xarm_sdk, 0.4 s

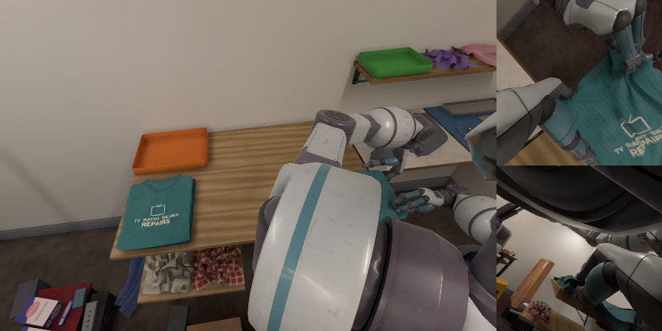R 617 -43 804, -47 76 -45, -24 38 89, 0, tips 21 43 153, 30 64 155, 3 62 155. L 753 74 823, -34 74 -57, -24 52 82, 114, tips 21 9 153, 29 -125 155, 6 -127 155. Base. Camera -133 181 1660, 62 35 -71, 43 -90 -6
right.set_servo_cartesian([616.6, -43.2, 804.4, 116.6, 0.2, -148.0])
right.set_gripper_position(0)
right.move_thumb(21.2, 43.2, 153.4)
right.move_index(29.8, 63.8, 155.3)
right.move_middle(3.4, 62.4, 154.7)
left.set_servo_cartesian([752.9, 74.2, 823.0, 125.1, 0.1, -155.0])
left.set_gripper_position(814)
left.move_thumb(21.3, 8.5, 153.2)
left.move_index(29.4, -125.1, 155.0)
left.move_middle(5.5, -126.6, 154.7)
base.move(0.0, 0.0, 0.0)

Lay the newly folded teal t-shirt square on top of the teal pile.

right.set_servo_cartesian([616.6, -43.3, 803.7, 116.7, 0.1, -148.0])
right.move_thumb(26.7, 83.8, 135.3)
right.move_index(28.1, 35.3, 141.6)
right.move_middle(7.2, 48.7, 147.2)
left.set_servo_cartesian([754.6, 71.5, 820.7, 125.1, 0.1, -155.0])
left.set_gripper_position(721)
left.move_thumb(21.4, 0.5, 153.5)
left.move_index(29.4, -120.4, 155.1)
left.move_middle(5.6, -120.7, 154.7)
